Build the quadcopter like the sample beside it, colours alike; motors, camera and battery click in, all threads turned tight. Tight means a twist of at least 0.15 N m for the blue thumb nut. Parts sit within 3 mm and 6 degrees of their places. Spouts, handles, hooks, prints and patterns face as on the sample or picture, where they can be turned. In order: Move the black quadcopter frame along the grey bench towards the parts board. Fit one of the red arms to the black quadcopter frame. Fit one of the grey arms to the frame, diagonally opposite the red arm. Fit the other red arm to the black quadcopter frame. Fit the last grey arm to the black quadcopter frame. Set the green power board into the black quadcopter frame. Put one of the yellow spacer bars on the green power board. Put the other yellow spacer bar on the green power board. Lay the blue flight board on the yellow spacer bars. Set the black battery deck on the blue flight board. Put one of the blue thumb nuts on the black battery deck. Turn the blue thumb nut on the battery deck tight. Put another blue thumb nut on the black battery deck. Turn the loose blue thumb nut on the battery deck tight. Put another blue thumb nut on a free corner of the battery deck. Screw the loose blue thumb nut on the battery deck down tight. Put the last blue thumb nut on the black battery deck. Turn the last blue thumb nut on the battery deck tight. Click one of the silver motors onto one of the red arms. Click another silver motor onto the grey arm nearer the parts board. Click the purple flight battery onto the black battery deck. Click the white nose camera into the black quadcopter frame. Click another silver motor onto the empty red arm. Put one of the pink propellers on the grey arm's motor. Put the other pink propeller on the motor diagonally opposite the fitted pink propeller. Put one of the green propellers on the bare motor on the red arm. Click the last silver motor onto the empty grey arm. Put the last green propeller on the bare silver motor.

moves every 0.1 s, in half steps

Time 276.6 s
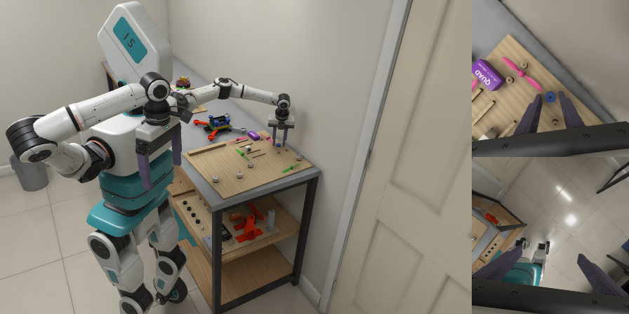C533 R453658469500600500454500411128e390610433 L563751673502599516599500490039e488669660

hold
hold
hold
hold
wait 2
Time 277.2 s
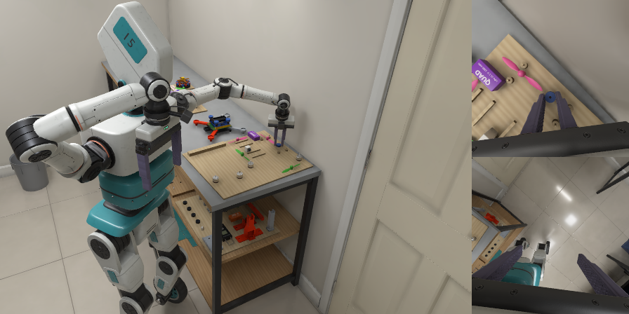C533 R453658469500600500454500411128e390610433 L563751673502599516599500490024e488669660

L500490500
L500476500
L498454501
L490438507500498500500
